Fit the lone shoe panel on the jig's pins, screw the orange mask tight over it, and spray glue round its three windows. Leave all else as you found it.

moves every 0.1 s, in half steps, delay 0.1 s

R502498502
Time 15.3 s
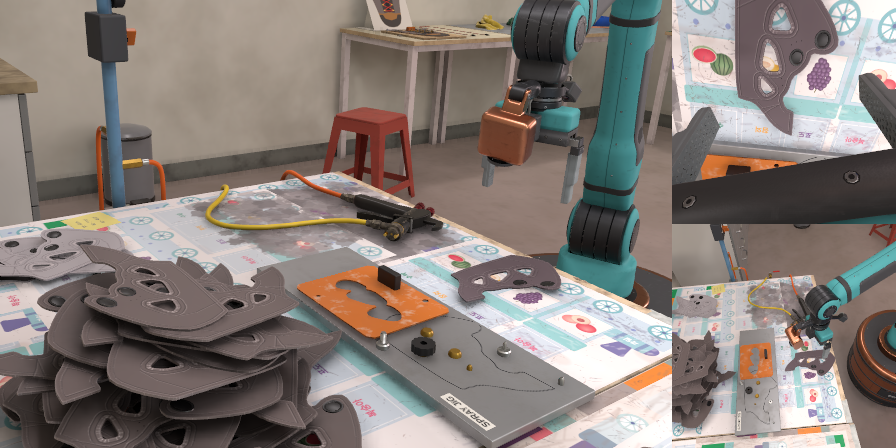C521 R574579500500600500583500445110

B502496500
B509487500
R498498502 B517475500
B525464500
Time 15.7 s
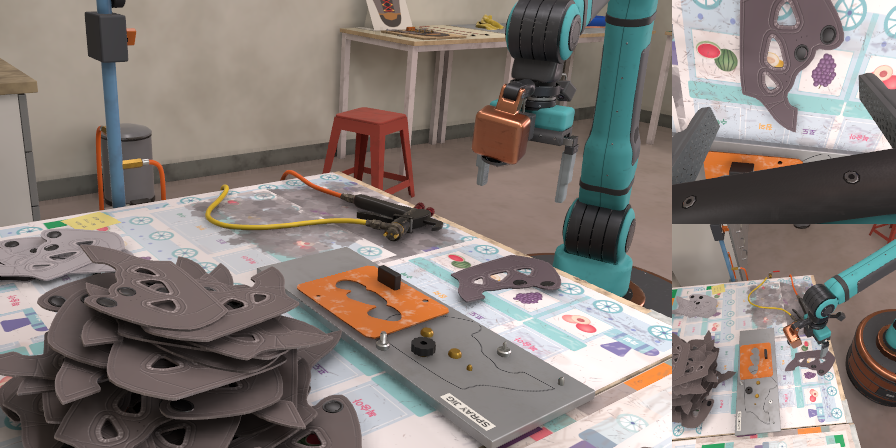C521 R570579500500600500583500445110

B530457501
B532453501
B532453500
B529457500
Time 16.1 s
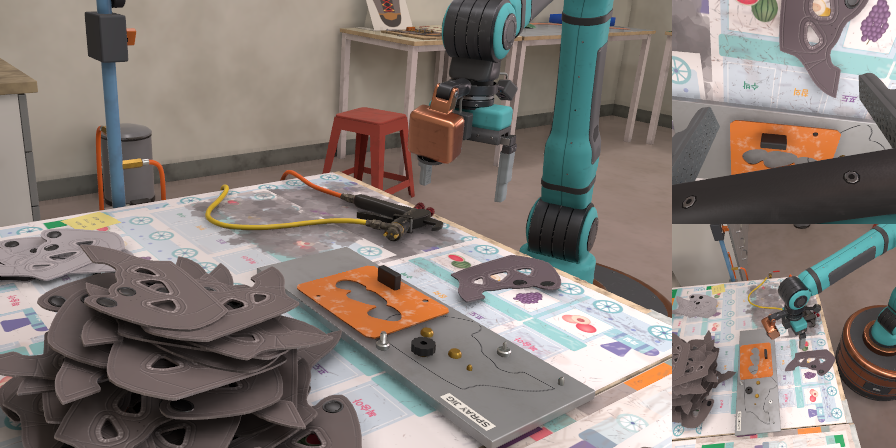C521 R547580499500600500583500445110

B524464500
B518474500
B510486500
hold
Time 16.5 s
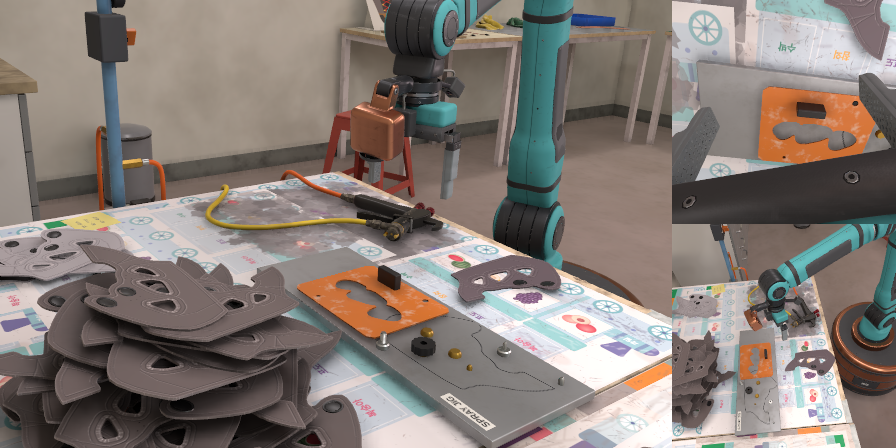C521 R530579499500600500583500445110

hold
hold
hold
R496498501495492497500
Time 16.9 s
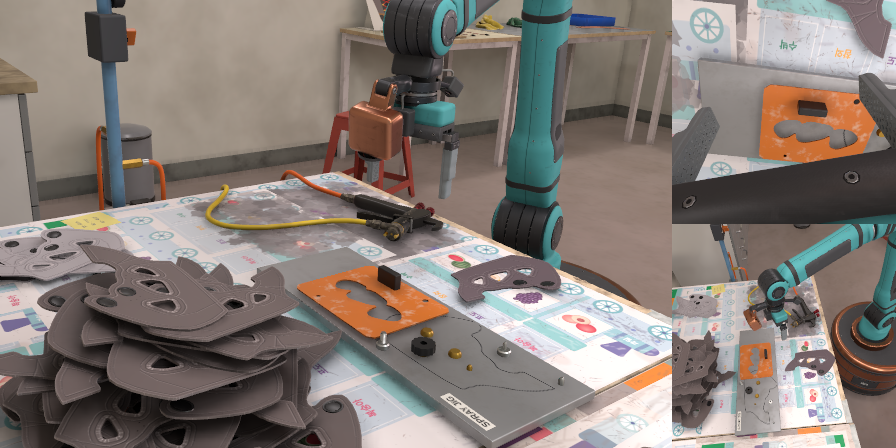C521 R530579499500600500583500445110

R490498500489480494500
R477500501478462489500
R465502499466446485500
R459504500459434483500
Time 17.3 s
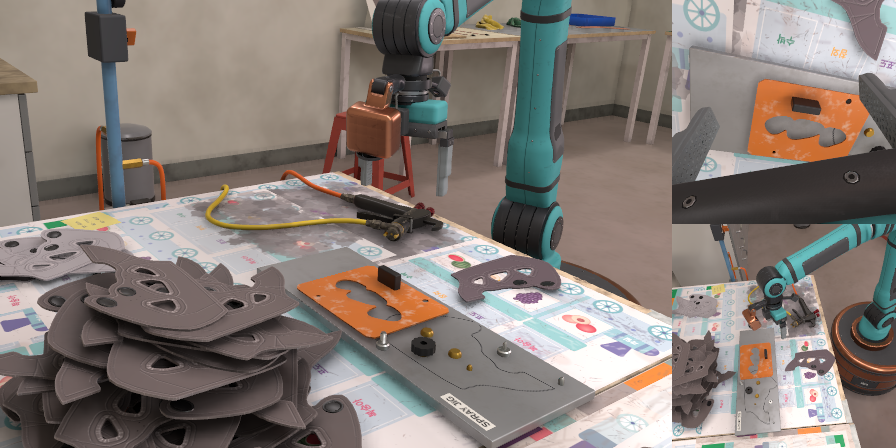C521 R528580499505600493590493456110

R455502499452428484500
R453502499447426489500
R451500498442428492500
R451500500439430498500
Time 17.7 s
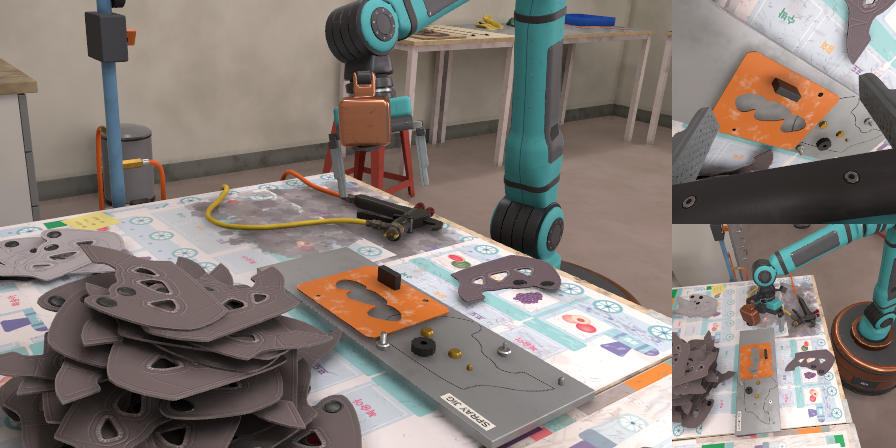C521 R521580499520594473598478499110

R451498500437432499500
R453498501434436505500
R455498499435440507500
R463496501445454507500
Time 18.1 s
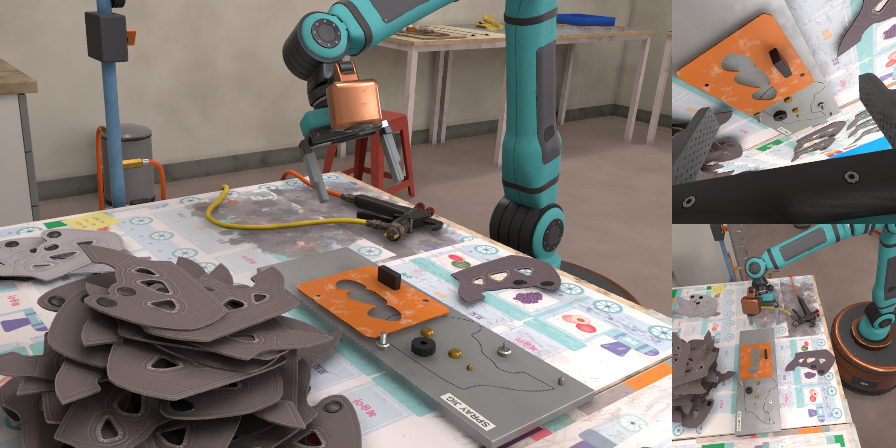C521 R513581498535580452590485542110

R473496501460466506500
R485496501475480503500
hold
R500498500
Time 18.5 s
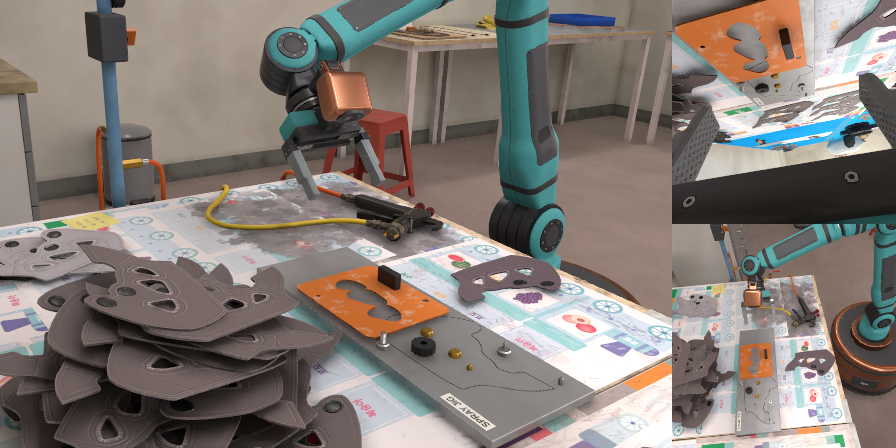C521 R508580498543570443580499560110

hold
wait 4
R504496501
hold
hold
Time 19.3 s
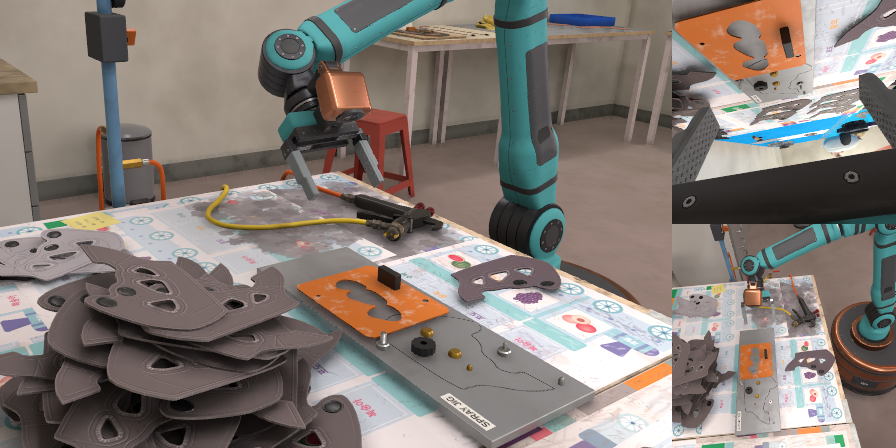C521 R508580498544569442580500560110

R509506496500500502460
R517518487500502502460
R528540471500502500460
R539558457500502500460
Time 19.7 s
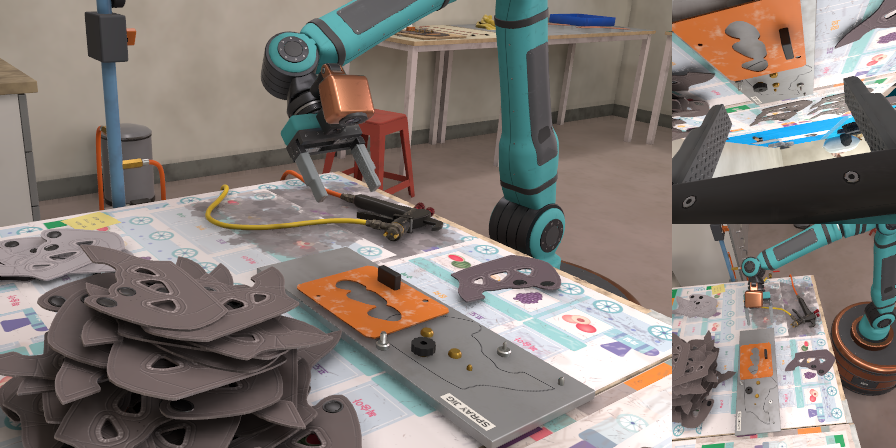C521 R509582497543569442580500560078

R548574447500500500470
R552580443
R552578443500502500500
R550572447
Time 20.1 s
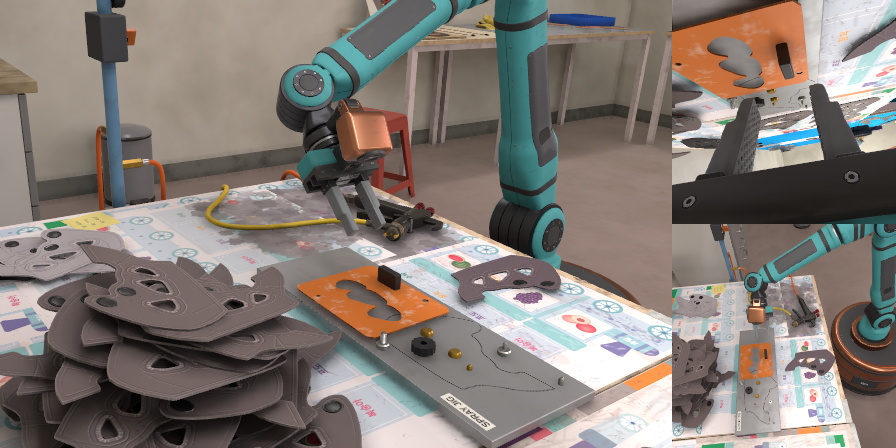C521 R517594489543569442580500560040

R542562454
R532548462
R524534470
R517524479
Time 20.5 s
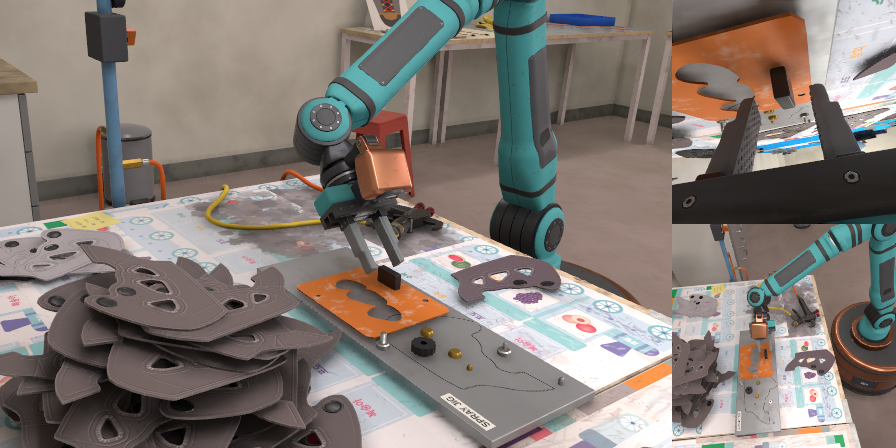C521 R523604481543569442581500559040

R511514486
hold
hold
hold
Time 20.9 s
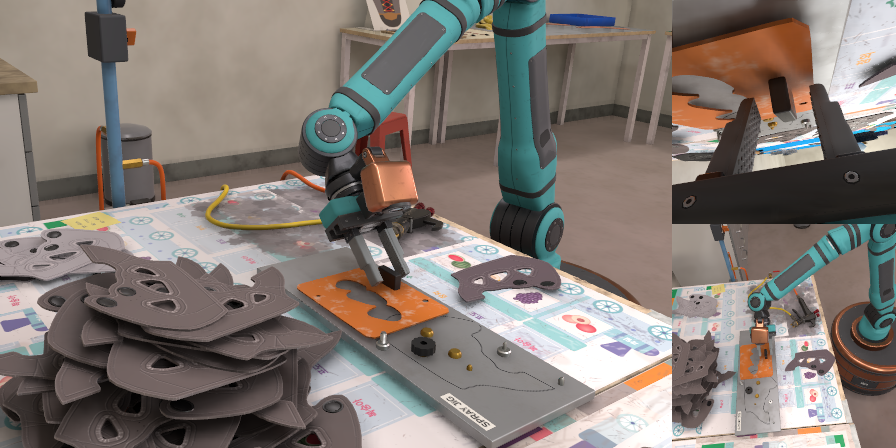C521 R525607479543569442581500559040

R502496502500500502460
hold
hold
R502498500
hold
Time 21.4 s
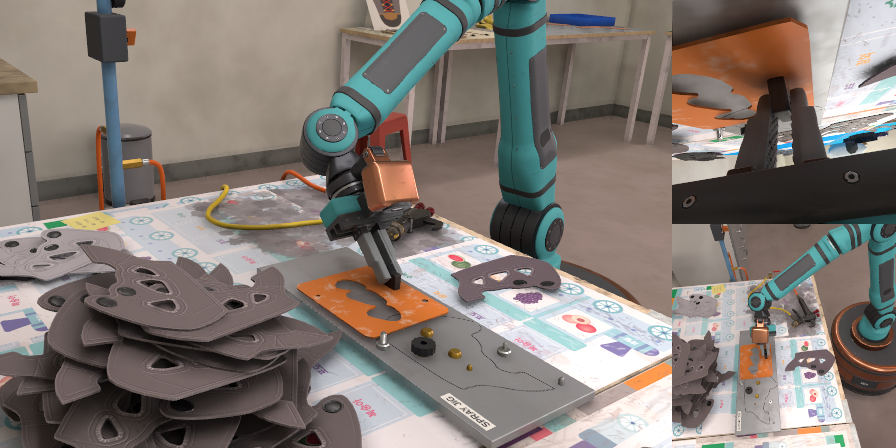C521 R525607479542569442581500559012

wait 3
R502498500500500500500
R502496500
R502488500
R502476502
R497454505
R491438514
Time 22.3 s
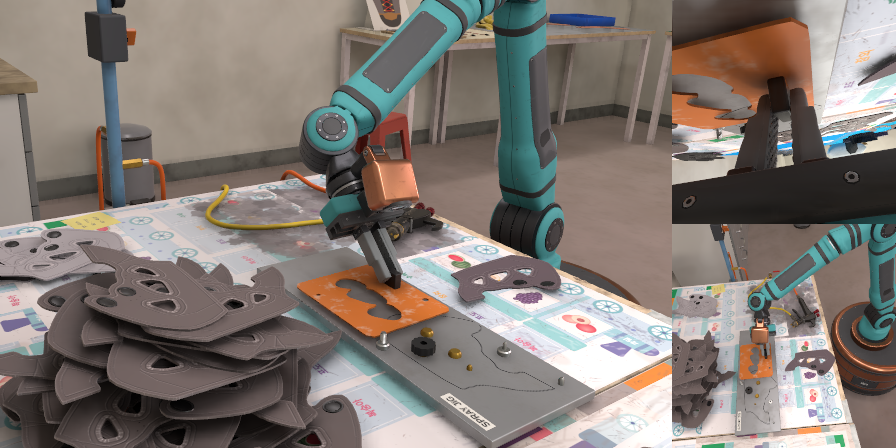C521 R525606479542569442581500559011

R476444538
R461466559
R461500559
R470528547
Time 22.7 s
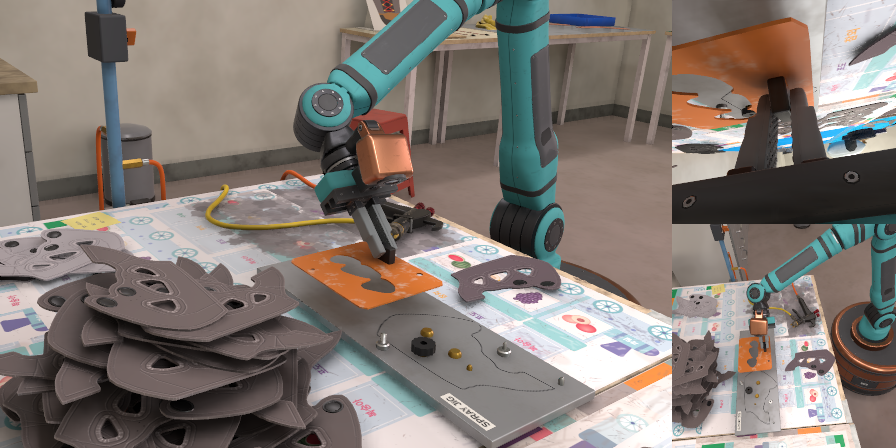C521 R521598483542569442581500559011

R485540525
R493540513
R499532504
R502524502
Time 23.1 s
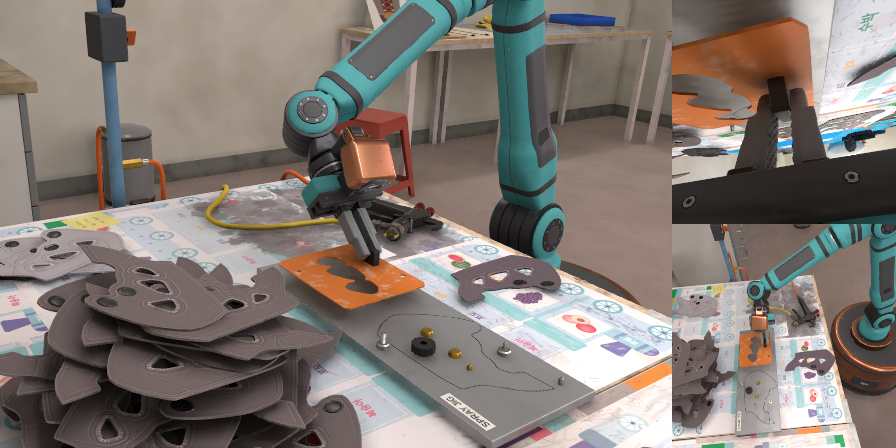C521 R517603489543569442581500559011

hold
R502506500
hold
hold
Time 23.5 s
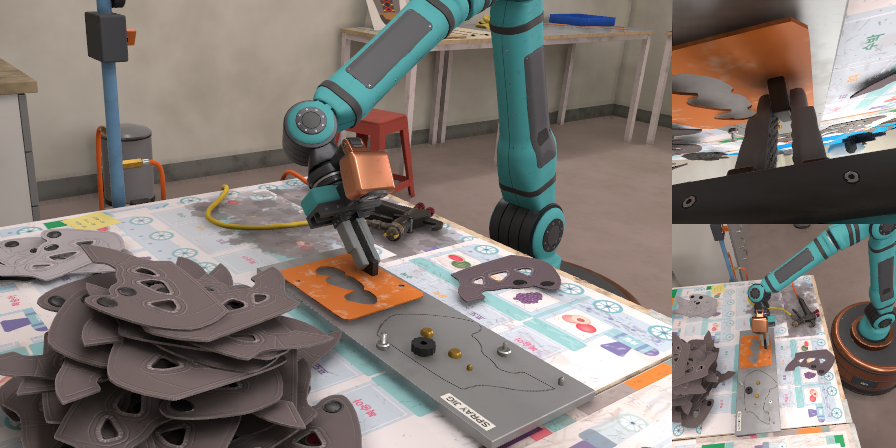C521 R517607489542569442581500559011

hold
R502498502500500500528
hold
hold
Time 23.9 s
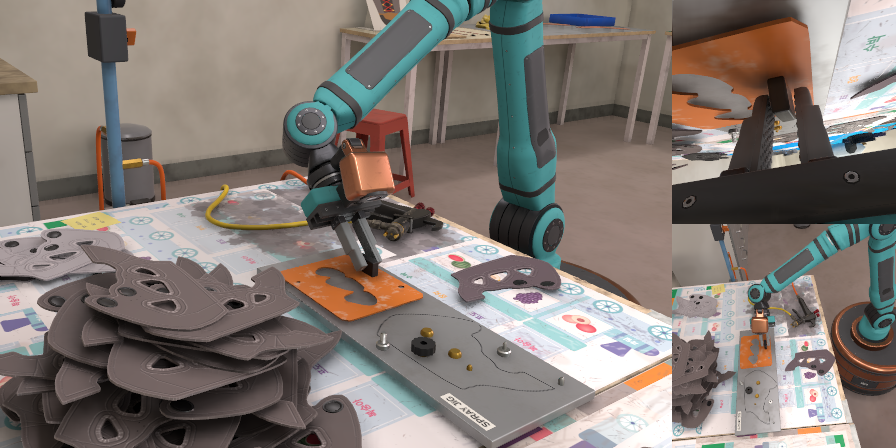C521 R517607489543569442581500559028

hold
R502496500
R499488504
R496474507
R491452514
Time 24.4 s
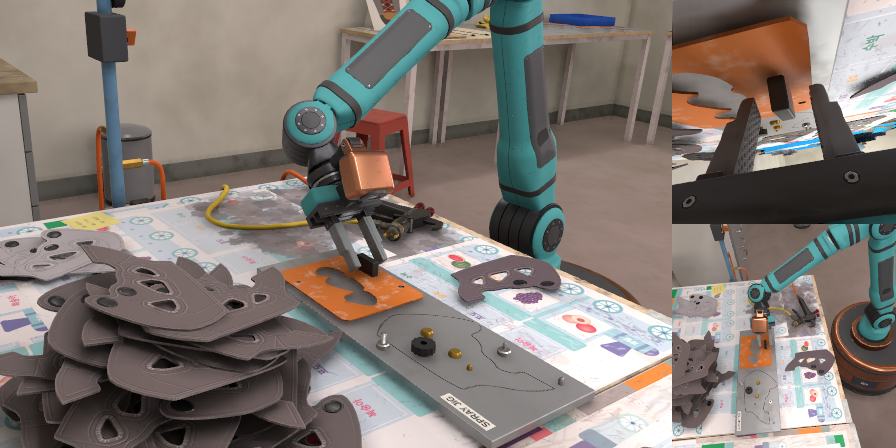C521 R517606490543569442581500559039

R489432514500502500510
R497426483500506502500
R510434441500512502500
R525452399500516502500
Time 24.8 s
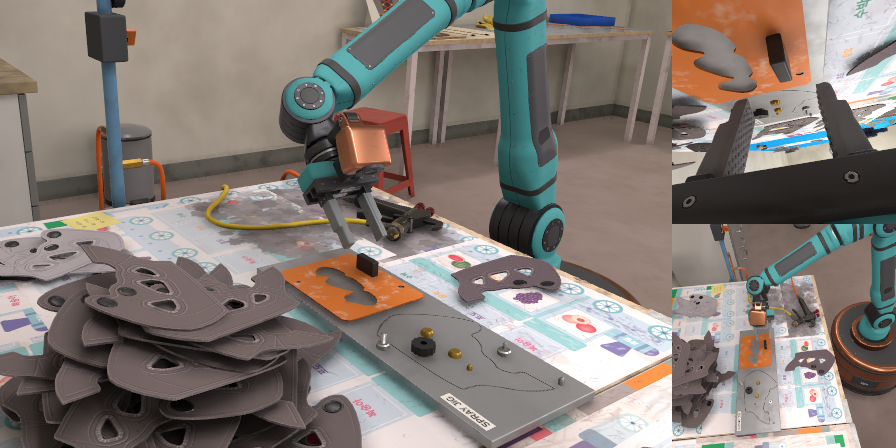C521 R516596490541569441582500557049

R534466372500520500500
R539484361498524500500
R539496359498524500500
R537506371496522499500
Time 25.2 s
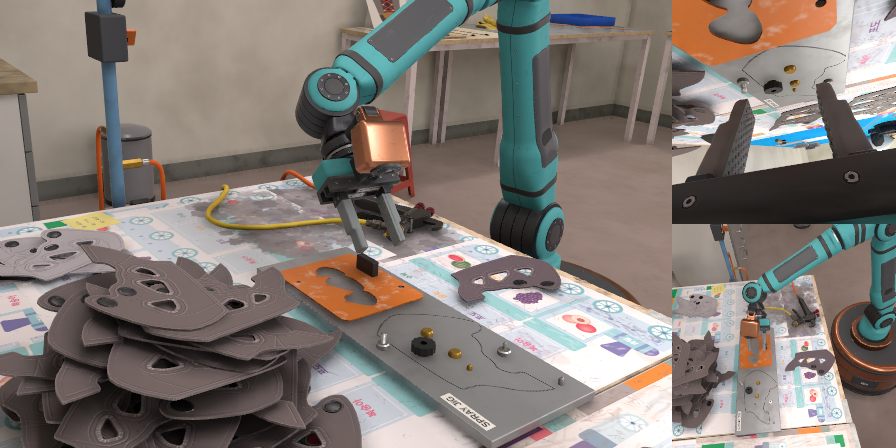C521 R521592470534570437588500548049

R533510388496520499500
R525512417496516499500
R518508444
R510504469498506500500
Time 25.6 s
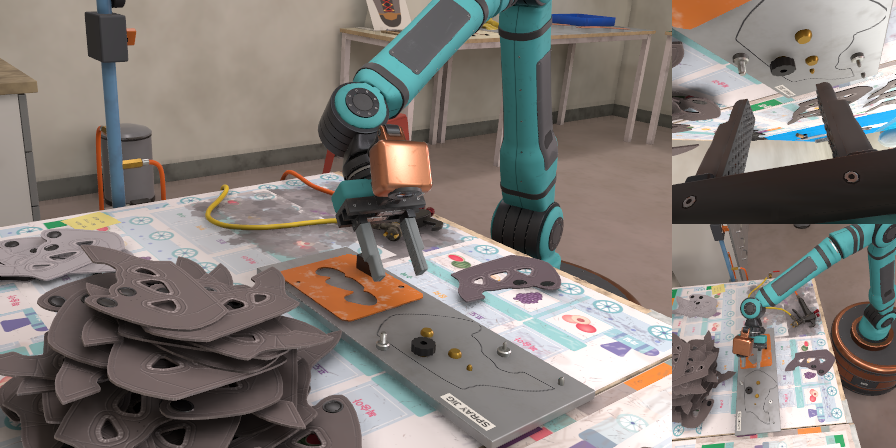C521 R526594452528569433592500539049

hold
hold
hold
hold
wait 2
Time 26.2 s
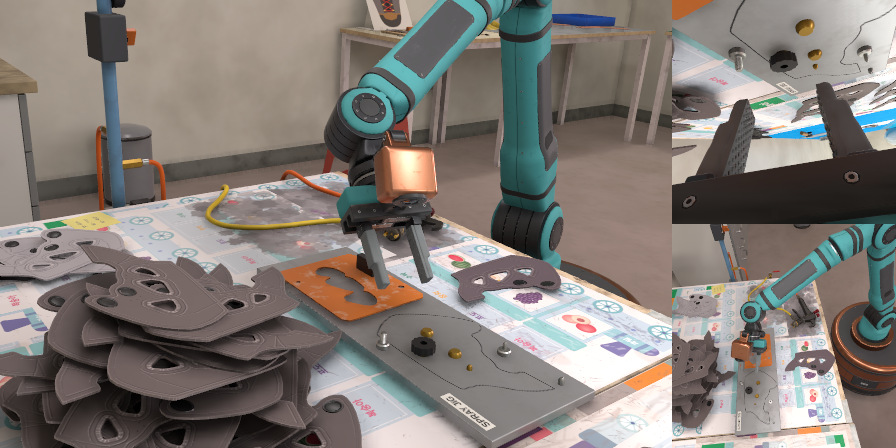C521 R526594449527569432593500537049

R498498502
hold
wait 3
R503504495
R507514487
